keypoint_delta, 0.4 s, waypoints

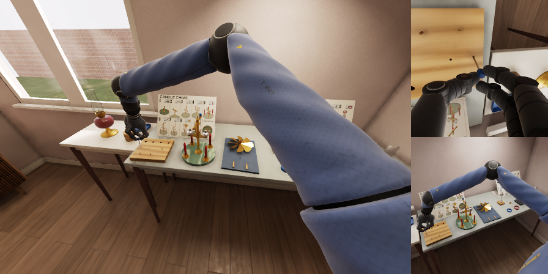R -403 474 683, -22 93 28, -95 -27 15, 0, tips 0 -11 176, 15 15 179, -15 4 175. Base. Head -7 34. Camera 1375, 0 57 82, 100 0 0

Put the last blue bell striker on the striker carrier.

R505468498t500509496i500488495m500499500 B500500500
